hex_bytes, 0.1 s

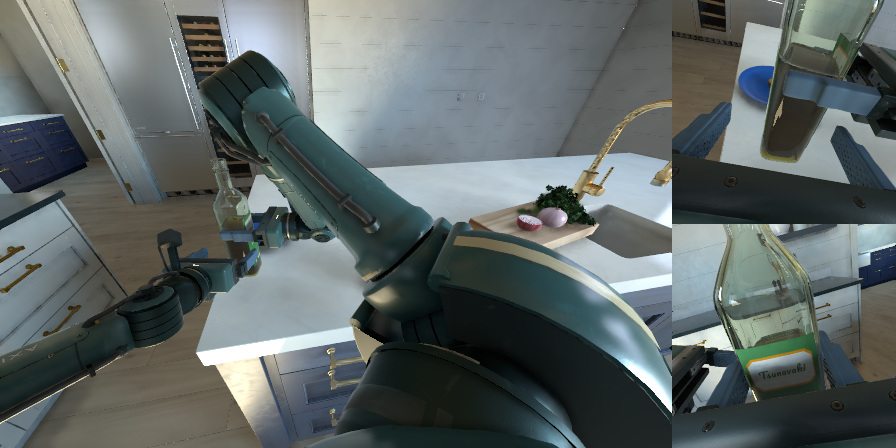R -238 287 433, -100 2 1, 1 2 100, 62. L -241 329 385, 2 30 95, 100 0 -2, 104. Camera 474, 0 54 84, 100 0 0

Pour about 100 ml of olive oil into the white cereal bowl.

7E07C77007F681786C88087A85E75A7347E583F000
